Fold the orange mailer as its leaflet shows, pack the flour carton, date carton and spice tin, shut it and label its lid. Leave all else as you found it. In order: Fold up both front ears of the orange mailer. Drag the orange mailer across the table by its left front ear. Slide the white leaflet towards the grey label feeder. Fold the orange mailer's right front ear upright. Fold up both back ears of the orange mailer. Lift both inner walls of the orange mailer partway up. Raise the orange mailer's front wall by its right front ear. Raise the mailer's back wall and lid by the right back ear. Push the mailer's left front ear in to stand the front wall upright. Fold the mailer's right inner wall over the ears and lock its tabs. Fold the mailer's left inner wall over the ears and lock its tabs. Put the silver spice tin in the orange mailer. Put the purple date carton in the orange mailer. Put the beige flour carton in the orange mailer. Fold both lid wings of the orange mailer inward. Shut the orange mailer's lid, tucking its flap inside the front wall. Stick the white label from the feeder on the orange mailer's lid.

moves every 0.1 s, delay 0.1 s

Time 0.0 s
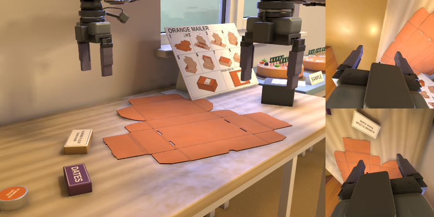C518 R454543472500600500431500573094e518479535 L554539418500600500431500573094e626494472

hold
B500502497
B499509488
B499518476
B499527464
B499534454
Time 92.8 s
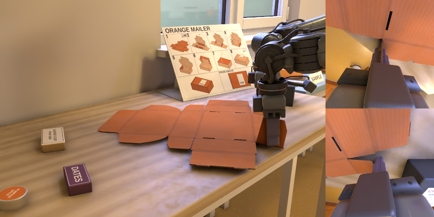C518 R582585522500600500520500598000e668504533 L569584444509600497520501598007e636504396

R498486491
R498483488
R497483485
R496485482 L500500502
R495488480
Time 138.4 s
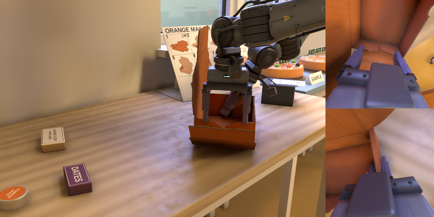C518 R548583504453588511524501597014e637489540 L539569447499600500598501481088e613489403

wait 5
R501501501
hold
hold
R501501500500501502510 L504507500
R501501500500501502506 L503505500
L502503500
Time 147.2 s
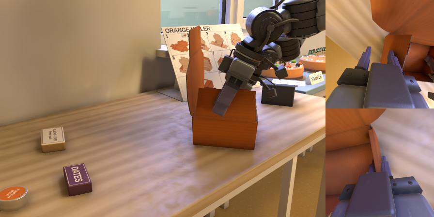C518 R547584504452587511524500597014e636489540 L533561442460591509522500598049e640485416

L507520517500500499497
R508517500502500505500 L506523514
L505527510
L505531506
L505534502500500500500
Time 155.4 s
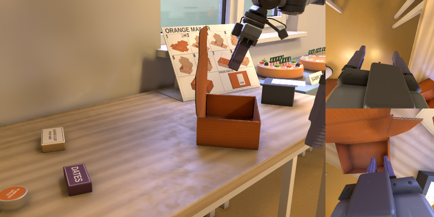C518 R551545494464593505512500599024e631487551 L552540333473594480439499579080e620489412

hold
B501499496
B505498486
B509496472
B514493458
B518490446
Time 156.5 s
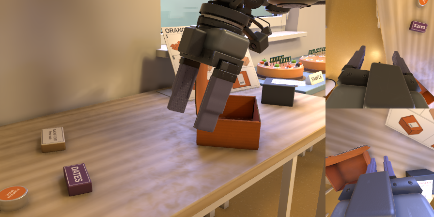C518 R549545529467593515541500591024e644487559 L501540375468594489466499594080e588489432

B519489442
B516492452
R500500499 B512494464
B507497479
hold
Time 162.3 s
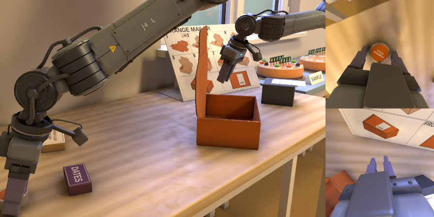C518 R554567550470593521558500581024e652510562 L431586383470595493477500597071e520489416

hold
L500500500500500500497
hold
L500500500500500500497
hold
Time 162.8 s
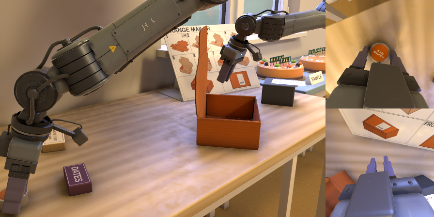C518 R554567550470593521558500581024e652510562 L431586383470595493477500597062e520489416

L500500500500500500497
hold
L500500500500500500497
hold
L500500500500500500497
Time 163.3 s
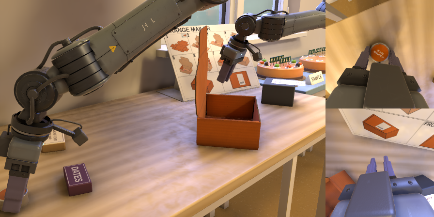C518 R554567550470593521558500581024e652510562 L431586383470595493477500597056e520489416

hold
L500500500500500500497
hold
L500500500500500500497
hold
Le499497496
Le497494492
Le496492491
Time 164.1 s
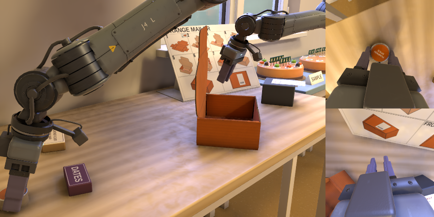C518 R554567550470593521558500581024e652510562 L431586384470595493477500597052e520487415

Le495491492
Le494491493
L501494500e501495490
L503480501e517503481
L505468502500501500500e527508477
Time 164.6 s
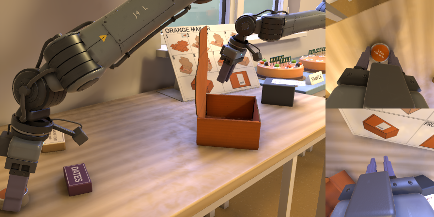C518 R554567550470593521558500581024e652510562 L431585383470595493476500597052e519484411

L516470506500502499500
L532479512501503500500
L546488515501504500500
L552492515500505500500
L550493515500505500500
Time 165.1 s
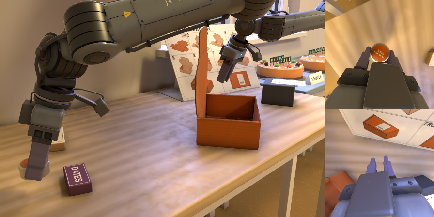C518 R554567550470593521558500581024e652510562 L447571389470595494482500598052e547494400

L550493516500504500500
L550494516500504500500
L551495516500505500500
L550494515500505500500
L550494515500504500500
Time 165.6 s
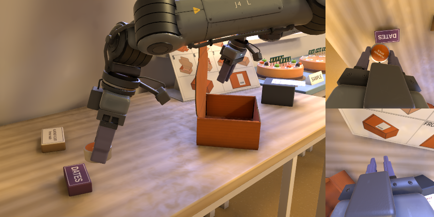C518 R554567550470593521558500581024e652510562 L474568399469595497490500600052e576497399

L550494516500504500500
L550495516501504500500
L549495516501505500500
L549495517500505499500
L549495517500504500500
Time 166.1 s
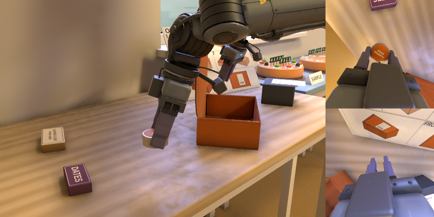C518 R554567550470593521558500581024e652510562 L499565407469595499498500600052e598494402

L549495516500504500500
L549495518500505500500
L547494522500505500500
L541495530500504500500
L531496539500504500500e531480521
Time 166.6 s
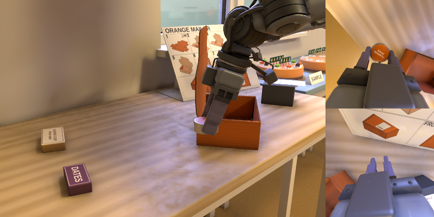C518 R554567550470593521558500581024e652510562 L526562417469595502506500600052e624482411

L520497546500504500500e520484511
L511498550500504500500e509491503
L505498553501503500500e499499497
L502498553501503500500e493507497
L501498552500503500500e490515505
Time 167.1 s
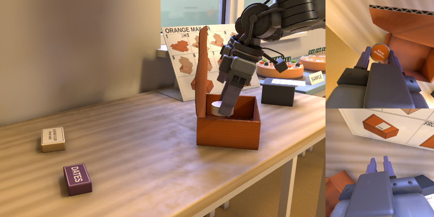C518 R554567550470593521558500581024e651510562 L536560446469595505514500599052e632476416

L502499551500502500500e486523514
L503499550500502500500
L503499548499502500500e472534516
L502499539499502500500e473529514
L501500521e485516511
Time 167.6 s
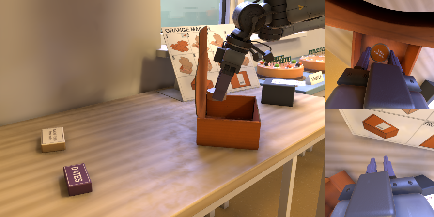C518 R554567550470593521558500581024e651510562 L537559471469595506518499598052e624488422

L501500506e496505506
L500500500
L499500500500500500500
hold
hold
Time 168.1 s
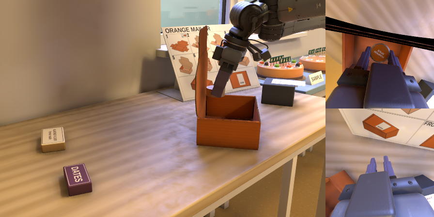C518 R554567550470593521558500581024e652510562 L537559477470595506520500598052e620492425

L499521500
L499543502
L501552502
L501549503
L501535502
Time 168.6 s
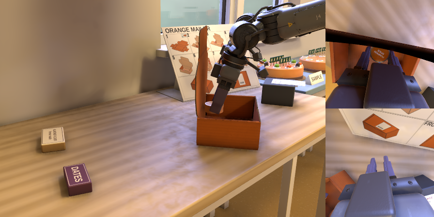C518 R554567550470593521558500581024e652510562 L537577478470595505519501598052e618494425

L500519500500500500511
L500508500
hold
hold
hold
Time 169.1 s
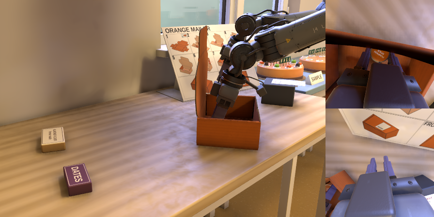C518 R554567550470593521558500581024e652510562 L537585478469595506519500598056e617495426

hold
hold
hold
L500477500
L500453499500500500508
L499445497
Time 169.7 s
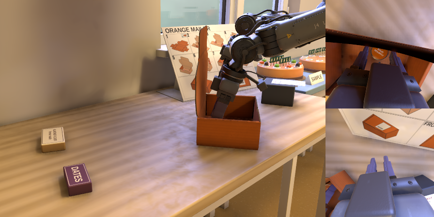C518 R554567550470593521558500581024e652510562 L537577478469595506519500598063e618494426

L499451492500501500500
L498468477500503499500
L497487461499504498500
L496497457499504498500e514473471
L497499462500504499500e519475486
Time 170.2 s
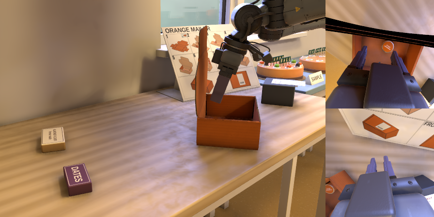C518 R554567549470593521558500582024e652510562 L536560464472596507524500597071e623484413

L498500465500504499500e520481501
L498501465500504499500e515489509
L498501464500504498500e506497505
L499501462499504498500
L498501456499505498500
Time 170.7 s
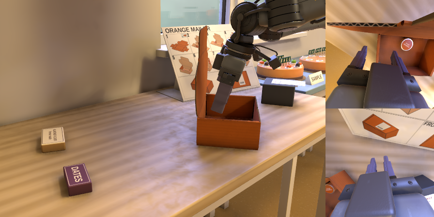C518 R554567550470593521558500581024e652510562 L534560445474596508530501595071e629479414

L497501450500506497500
L495501447500506497500e484501478
L494501446499506497500e487508494
L488503452499508498500e479513493
L477504456499510498500e467510477
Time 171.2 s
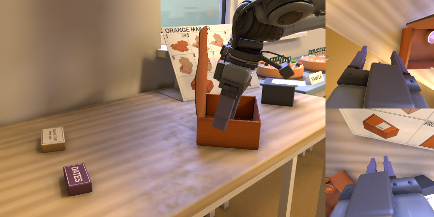C518 R554567550470593521558500581024e652510562 L531561415480597509542500591071e619481404

L463505467499512499500e453504463
L452505480499514499500e443504463
L448506491500515499500
L447507497500515500500
L447507497500515500500e439501482
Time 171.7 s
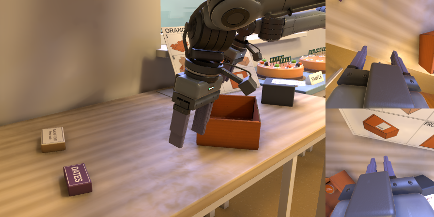C518 R554567550470593521558500581024e652510562 L506564404484598514564500577071e590485387

L447507497500515500500e436491480
L446506497499515500500
L447507497499515500500
L447507498500515500500
L447506497500515500500
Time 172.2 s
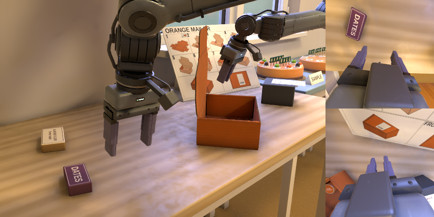C518 R554567550470593521558500581024e651510562 L480568403489598517582500557071e561482382

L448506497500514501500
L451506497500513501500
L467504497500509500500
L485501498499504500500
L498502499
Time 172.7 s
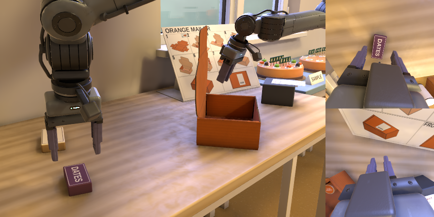C518 R553567550470593521558500581024e651510562 L456570401492598519593500537071e530476390

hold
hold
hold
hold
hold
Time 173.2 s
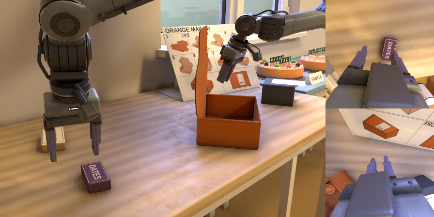C518 R554567550470593521558500581024e651510562 L456571401492598519593500537071e530476391

hold
L514508503
L526517507
L525528506500499500500
L512531503
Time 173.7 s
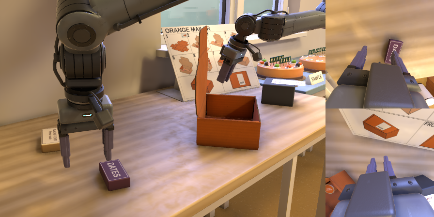C518 R554567550470593521558500581024e651510562 L463576403492598519593500537071e535479389

L503525501
L501519501
L502519501
hold
L502518501499500504497
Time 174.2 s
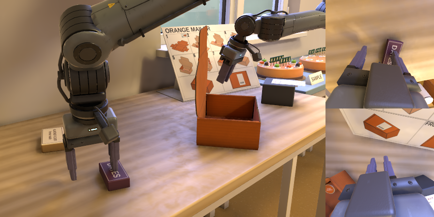C518 R553567549470593521558500581024e652510561 L464581403496598520592496538073e533481392

hold
hold
hold
L501517501498500506497
hold
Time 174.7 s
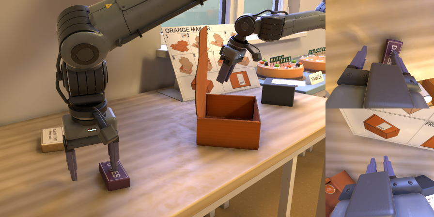C518 R553567549470593521558500581024e652510562 L465581403497598521592495538071e532481393

hold
hold
L501517501498500506497
hold
L500517500499500506497
hold
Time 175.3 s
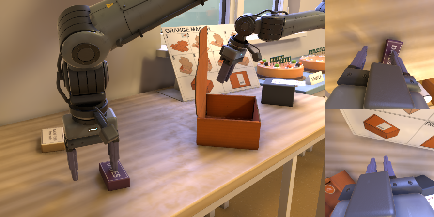C518 R553567549470593521558500581024e652510562 L465581403497598520592495538070e533481393

L500517500498500506497
hold
L499517500498500506497
hold
L499517500
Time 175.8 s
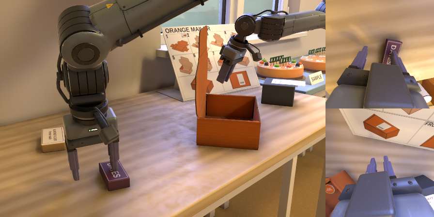C518 R553567549470593521558500581024e652510562 L465581403498598521592494538068e532481393

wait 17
L499517500498500506497
hold
hold
hold
L499517500
hold
hold
hold
hold
hold
hold
hold
hold
hold
L501505500498499507500
L504483501498497507500e529500482
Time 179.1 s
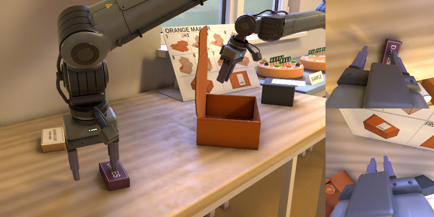C518 R553567550470593521558500581024e651510562 L465581403496598520592496538065e534481392

L513470504499493505497e539499478
L525472505499487503500
L537482507500483502500
L542488508500481501500
L541489508500480500497
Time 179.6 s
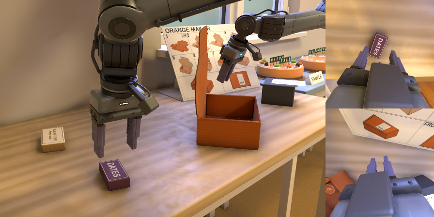C518 R554567550470593521558500581024e651510562 L480569407488598516580500560062e559482383

L539489508500481500500
L540490508500481500497
L541491508500481500500
L539491508501481500497
L537491508501482500500
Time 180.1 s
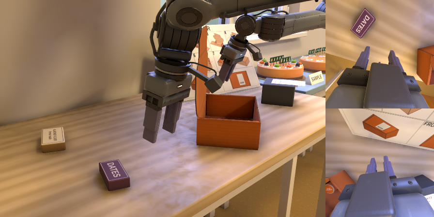C518 R554567550470593521558500581024e651510562 L502563411482598511553500585053e585484385

L529493506500486500497
L516497503500493500500
L504499501500498500497
hold
L500501500500500500497
